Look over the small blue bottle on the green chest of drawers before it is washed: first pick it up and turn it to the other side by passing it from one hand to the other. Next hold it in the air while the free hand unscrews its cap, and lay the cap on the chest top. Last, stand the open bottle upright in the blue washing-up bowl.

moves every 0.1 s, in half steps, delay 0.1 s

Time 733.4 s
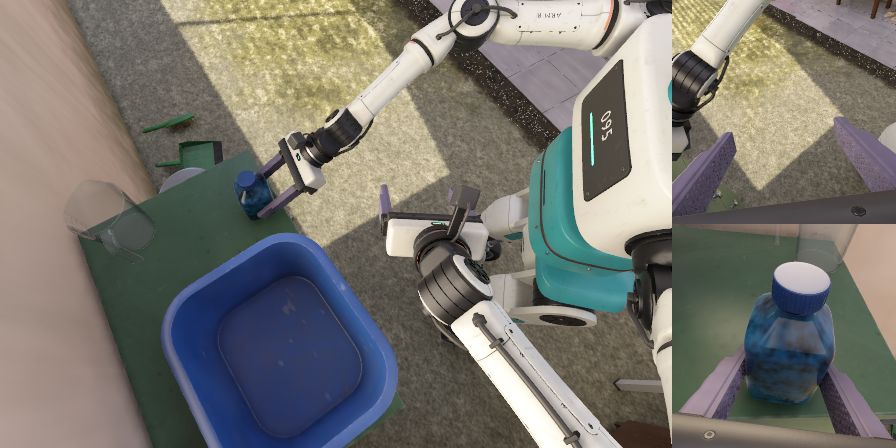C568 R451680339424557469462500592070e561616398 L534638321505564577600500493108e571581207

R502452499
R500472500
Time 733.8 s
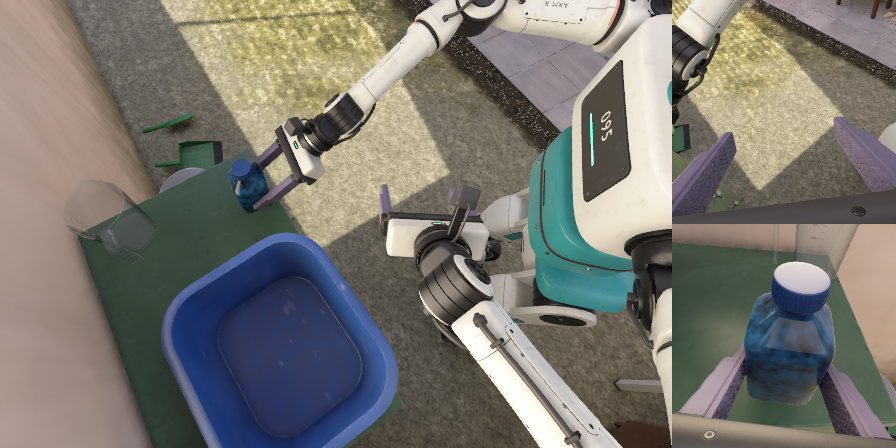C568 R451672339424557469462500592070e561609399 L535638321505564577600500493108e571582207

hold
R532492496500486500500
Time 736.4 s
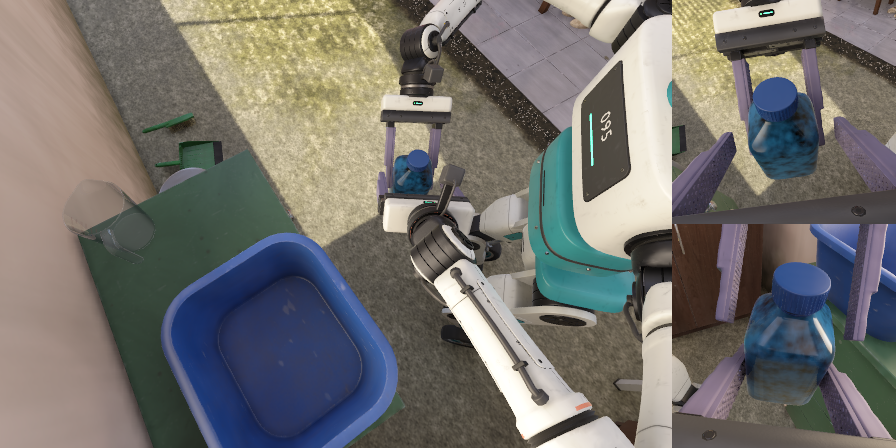C568 R535659334495557418400500506070e589618445 L535649334505565576600500493108e560579217

hold
L500500500
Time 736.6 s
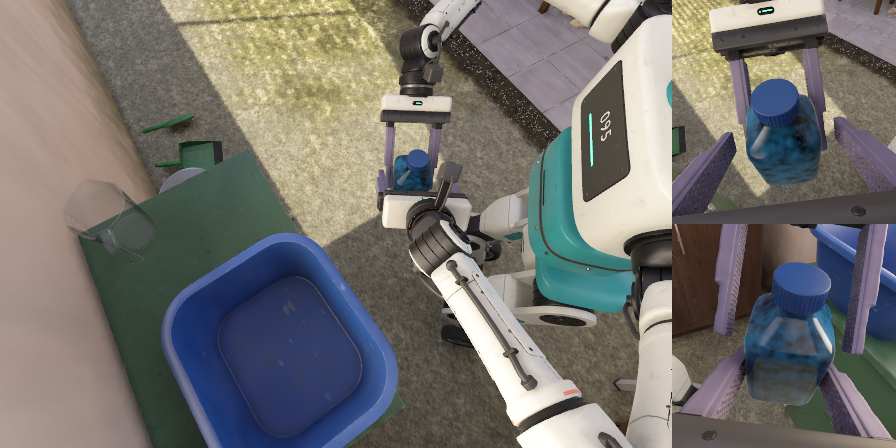C568 R535659334495557418400500506070e589618445 L535651336505565576600500493108e558579219

L500498500500500500460
L500500500500500500460
L500500500500500500460
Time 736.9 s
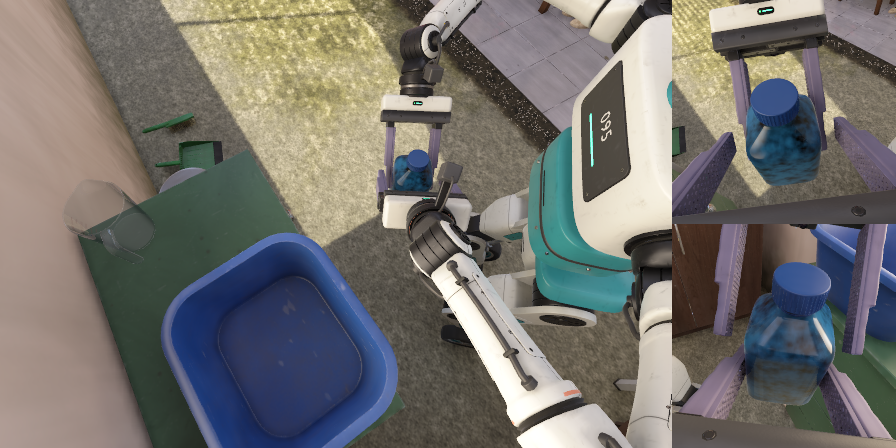C568 R535659334495557418400500506070e589618445 L535650336505565576600500493108e558579219

hold
L500500500500500500460
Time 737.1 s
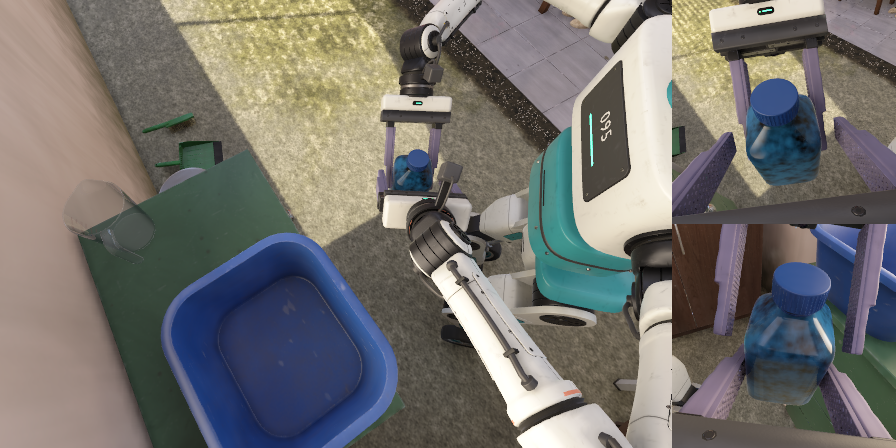C568 R535659334495557418400500506070e589618445 L535650336505565576600500493100e558579219

L500500500500500500460
L500500500500500500490
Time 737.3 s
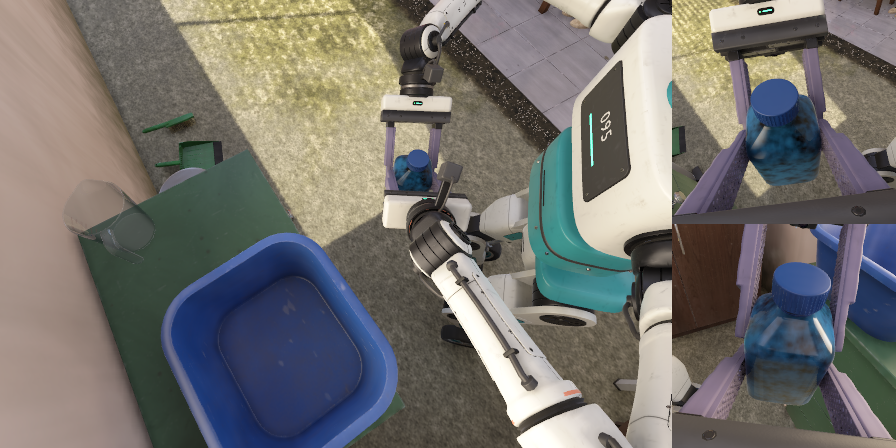C568 R535659334495557418400500506070e589618445 L535650336505565576600500493071e558579219

L500500500500500500490
L500500500500500500490
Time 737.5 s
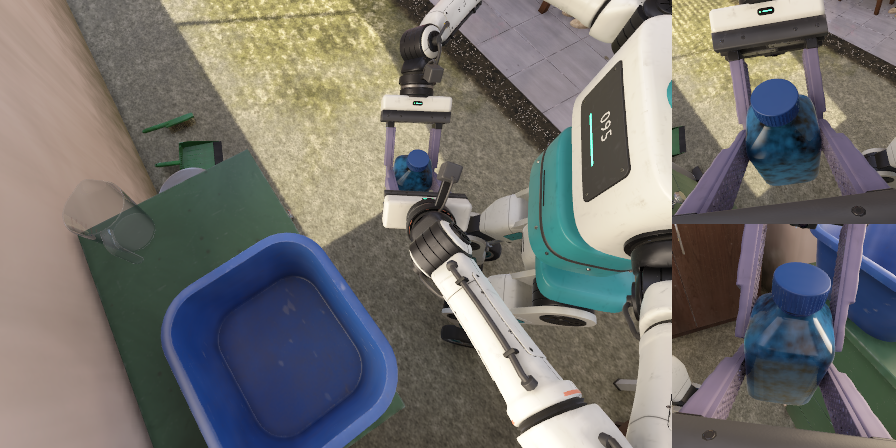C568 R535659334495557418400500506070e589618445 L535650336505565576600500493071e558579219

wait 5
R500500500500500500528
hold
hold
hold
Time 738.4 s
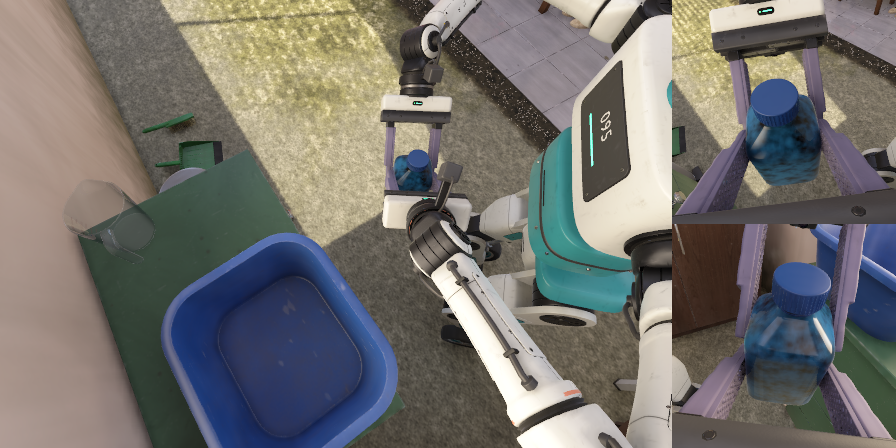C568 R535659334495557418400500506070e589618445 L535650336505565576600500493071e558579219

hold
hold
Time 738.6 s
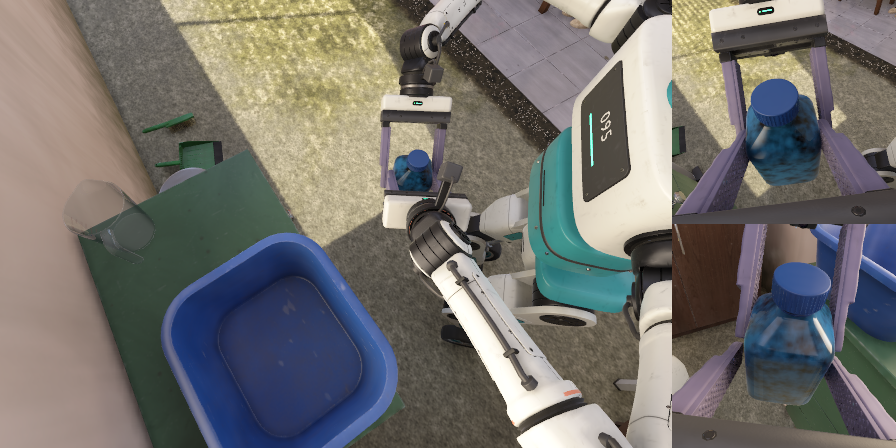C568 R535659334495557418400500506098e589618445 L535650336505565576600500493071e558579219

hold
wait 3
R503474521
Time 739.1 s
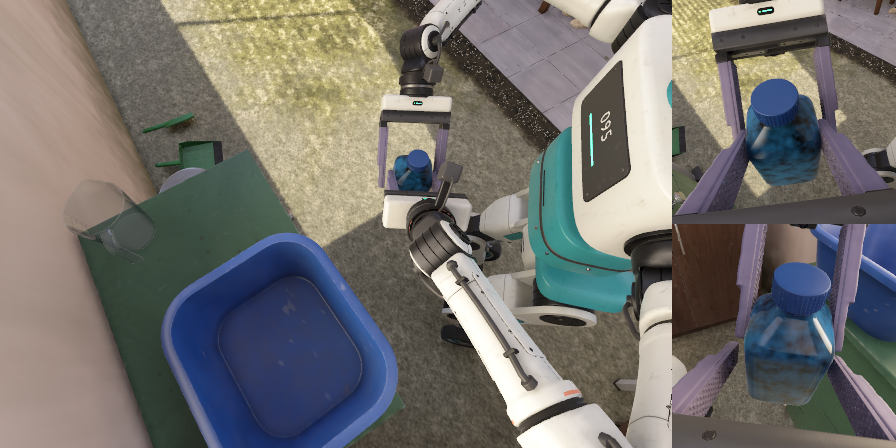C568 R535659334495557418400500506098e589618445 L535650336505565576600500493071e558579219

R504446541504500498500
R505428538522504495500
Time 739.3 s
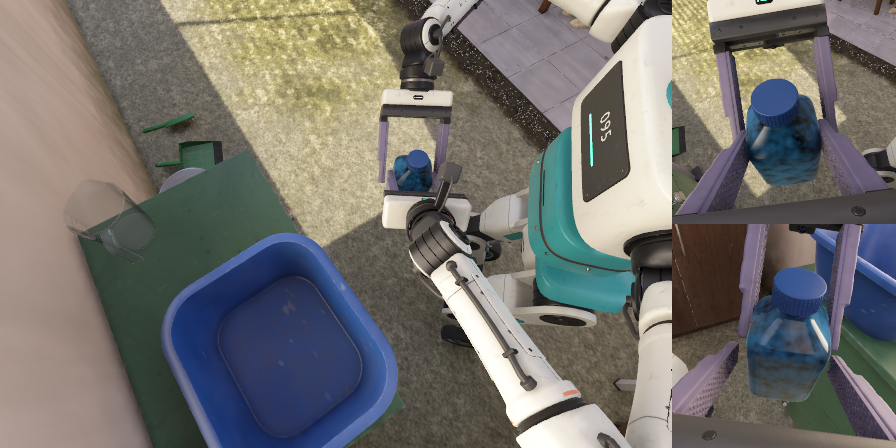C568 R535655337495557418400500507098e590617446 L535650336505565576600500493071e558579219

R501420522542508489500
R500422504552514483500
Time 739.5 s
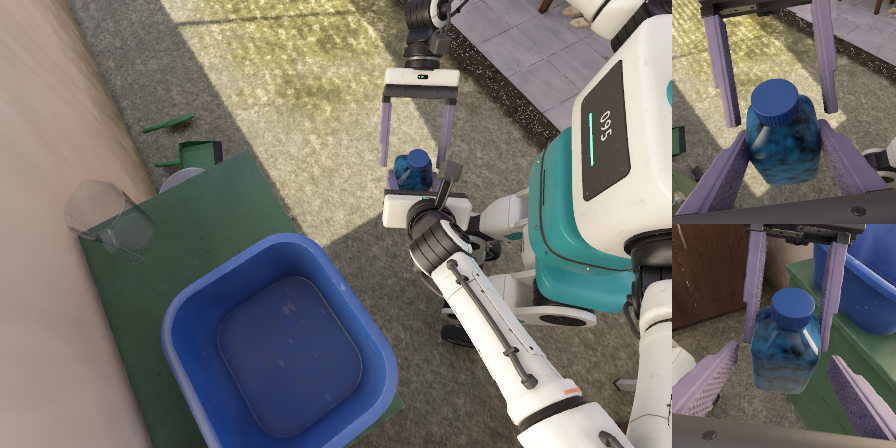C568 R536647341495566425400502509098e591611447 L535650336505565576600500493071e558579219

R498432496556522477500 L499500498
R498446492553538471500
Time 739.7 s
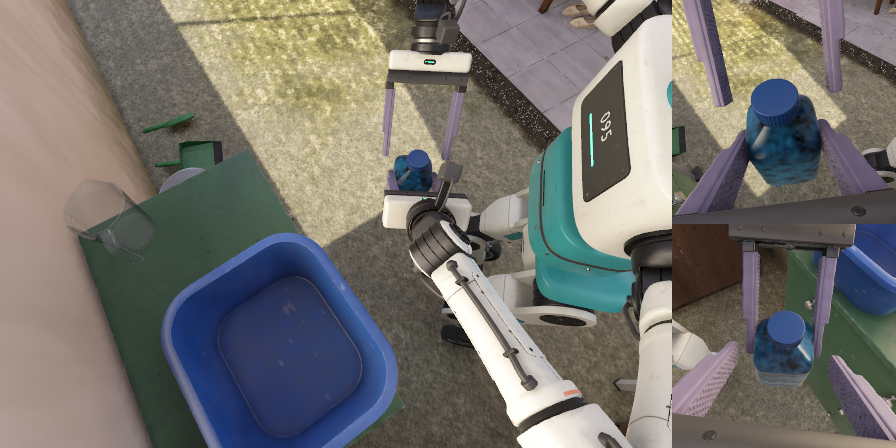C568 R536639341495580440401506516098e587597442 L535650336505565576600500493071e558579220

R498460488546554468460e471390402
R500472487539568467500e484406404
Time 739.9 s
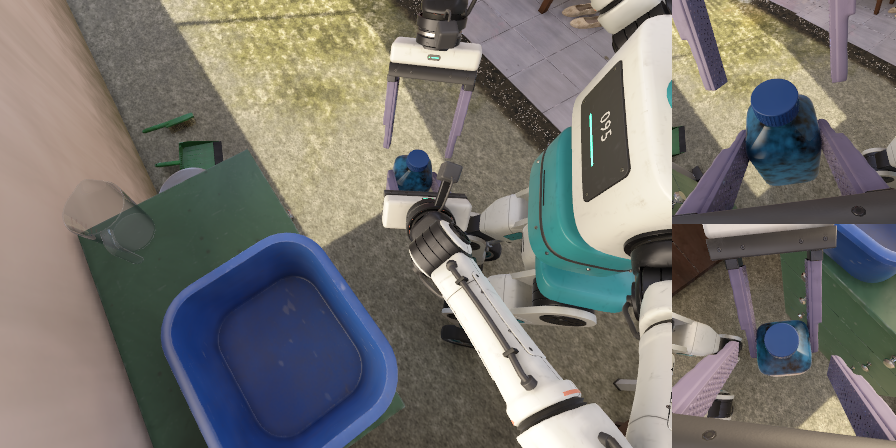C568 R535634340497590457407512533098e582584432 L535650336505565576600500493071e558579220

R500480487534578470500
R498486488530586475500
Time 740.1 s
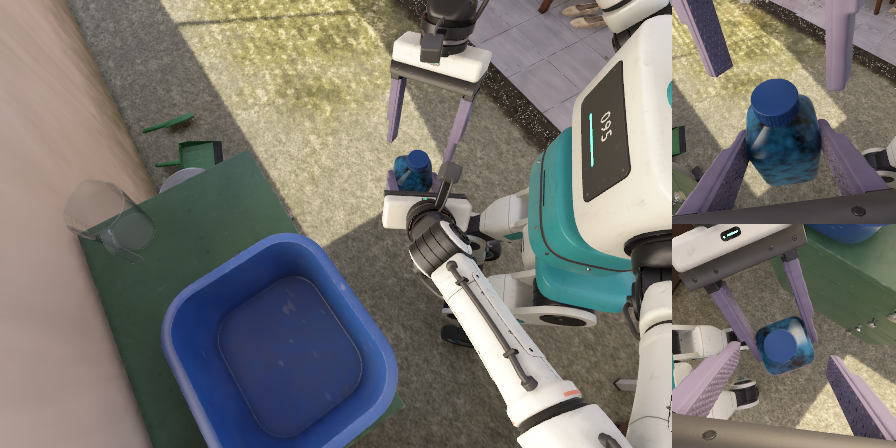C568 R535631339498596471421516559084e581574421 L535650336505565576600500493071e558579219

R498488488525590479500
R499492489521594484500
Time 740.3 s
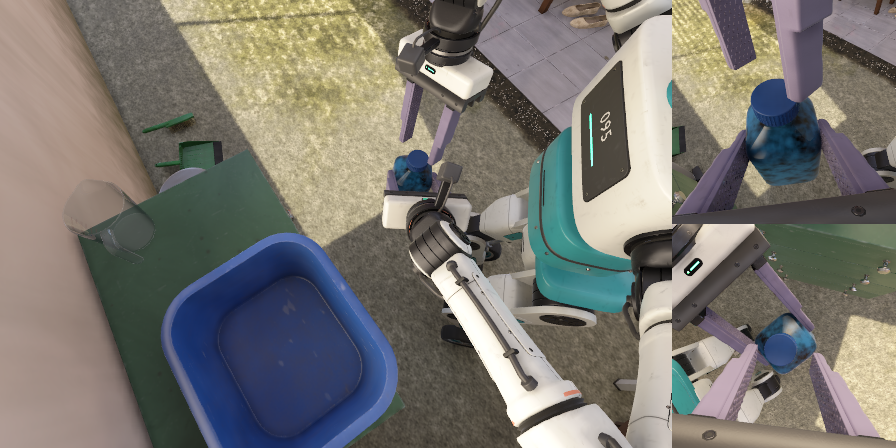C568 R535629337499598482446514583058e580567412 L535650336505565576600500493071e558579219

R501496493517598489500
R500500496511600492500e518462449
